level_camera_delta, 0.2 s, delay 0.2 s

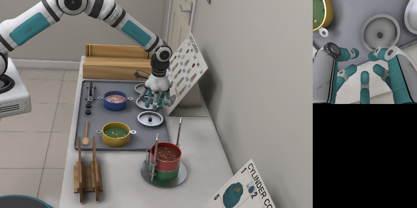R 76 865 1368, -1 100 0, 97 1 24, 37, tips 0 -31 145, 23 -8 144, 15 20 145, -14 19 145, -23 -7 144. Base. Camera 997, 5 53 85, 100 -9 0

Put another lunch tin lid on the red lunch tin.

R486569555500508499507t500501501i506498502m503504502r497505502l495498502
